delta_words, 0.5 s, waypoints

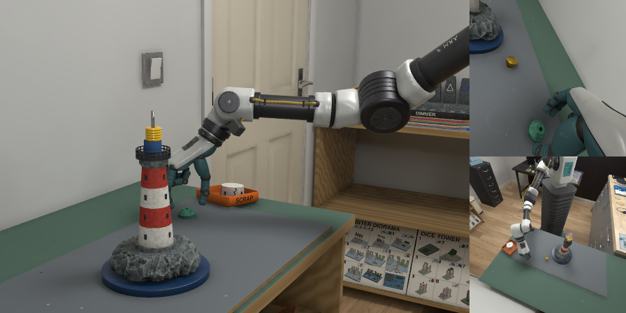R -100 373 1204, 0 100 0, -96 0 -28, 53, tips 15 13 125, 23 81 126, 7 81 126, -9 40 66, -21 39 59. Base. Camera 1268, 0 22 97, 100 -1 0

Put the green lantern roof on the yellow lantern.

R down 24 tipaway 0 open 1t500499500i500500500m500500500r499500500l500500500 B500500500
